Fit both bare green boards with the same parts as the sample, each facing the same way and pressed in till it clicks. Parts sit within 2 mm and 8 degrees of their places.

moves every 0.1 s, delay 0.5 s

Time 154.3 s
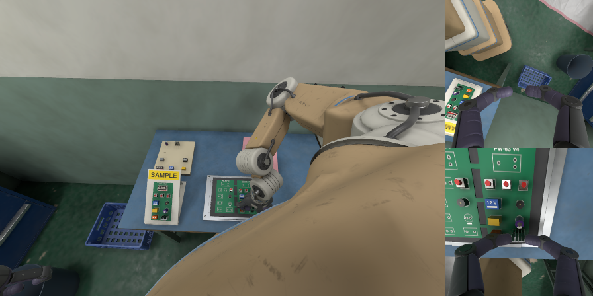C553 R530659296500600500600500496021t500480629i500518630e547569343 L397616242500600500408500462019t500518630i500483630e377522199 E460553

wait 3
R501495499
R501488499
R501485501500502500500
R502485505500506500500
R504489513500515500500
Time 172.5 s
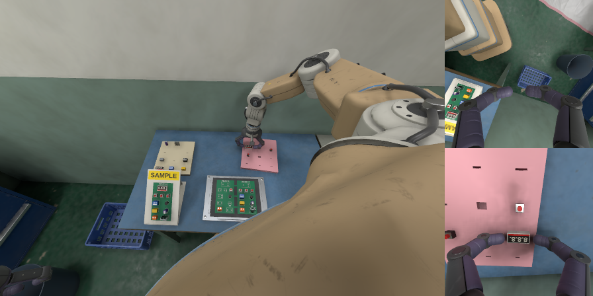C553 R534662373500600500401500515044t500470629i500530630e564553348 L397616242500600499408500462019t500518630i500483630e376522199 E460553

Ri500495500
Rt500501500i500495500
Rt500498499i500499499
Rt500504497i500489495
Rt500512493i500480489
Rt500517491i500474485
Ri500477487
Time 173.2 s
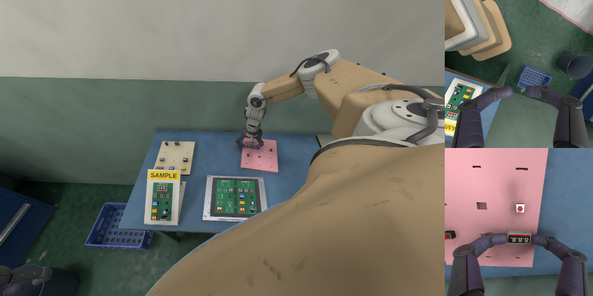C553 R534662373500600500401500515034t500475631i500526631e564553348 L397616242500600499408500462019t500518630i500483630e376522199 E460553

Rt500518492i500475487
hold
hold
Ri500474485
R500497499
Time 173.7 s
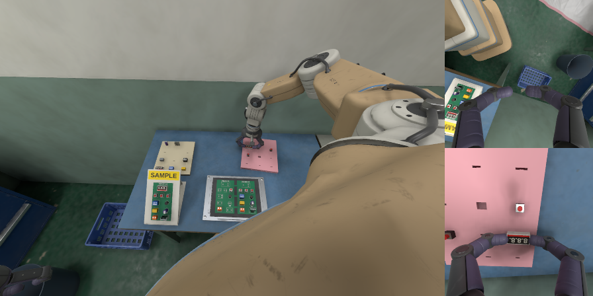C553 R534662373500600500401500515030t500476629i500523629e564553348 L397616242500600499408500462019t500518630i500483630e376522199 E460553

R500488499
R500479498
R500476495
R499479489500499500500e506486501
R497487476499498500500
R494494463499498500500
R492498450500497500500
